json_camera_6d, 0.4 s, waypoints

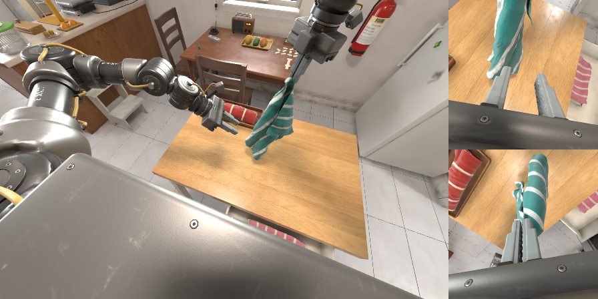R 197 -203 424, -10 51 85, 53 75 -39, 2. L 39 -83 547, 78 41 46, -12 84 -53, 34. Base. Camera 1521, 0 -54 -84
{"right": {"position": [0.197, -0.203, 0.424], "rotation": [0.839, -0.415, 0.352, 0.534, 0.752, -0.386], "gripper": 0.002}, "left": {"position": [0.039, -0.083, 0.547], "rotation": [0.607, -0.360, -0.708, -0.123, 0.838, -0.532], "gripper": 0.034}, "base": [0.000, 0.000, 0.000]}

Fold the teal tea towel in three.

{"right": {"position": [0.198, -0.202, 0.427], "rotation": [0.876, -0.364, 0.316, 0.472, 0.784, -0.403], "gripper": 0.000}, "left": {"position": [0.065, -0.084, 0.536], "rotation": [0.519, -0.429, -0.739, -0.061, 0.844, -0.532], "gripper": 0.034}, "base": [0.000, 0.000, 0.000]}
